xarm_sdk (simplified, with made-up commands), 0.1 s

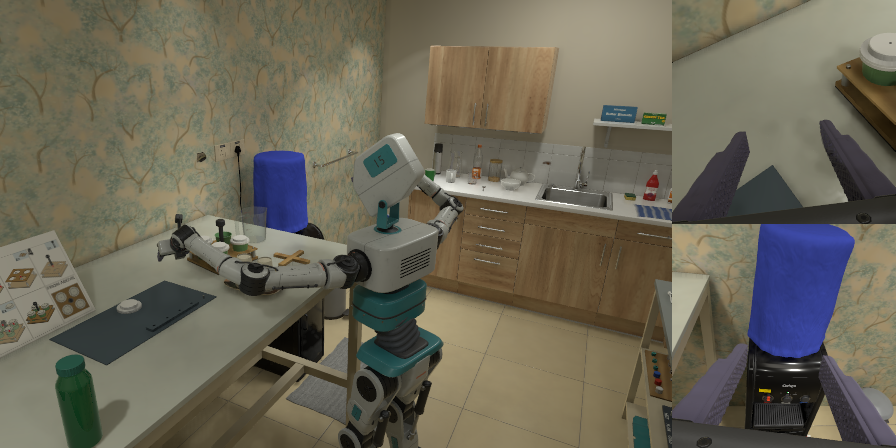R 599 -394 1331, 90 16 -40, 18 -98 0, 74. L 629 577 1184, 80 -15 -58, -19 -98 -1, 74. Base. Camera -993 1274 1920, 68 -65 -34, -69 -73 2
right.set_servo_cartesian([598.9, -393.7, 1331.0, 179.4, -66.2, 10.7])
right.set_gripper_position(494)
left.set_servo_cartesian([628.8, 577.0, 1183.9, -179.0, -54.7, -12.0])
left.set_gripper_position(489)
base.move(0.0, 0.0, 0.0)

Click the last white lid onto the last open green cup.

right.set_servo_cartesian([599.2, -393.5, 1331.0, 179.4, -66.2, 10.7])
left.set_servo_cartesian([600.7, 623.1, 1172.9, -179.0, -54.7, -7.5])
base.move(-0.2, 0.0, 0.0)
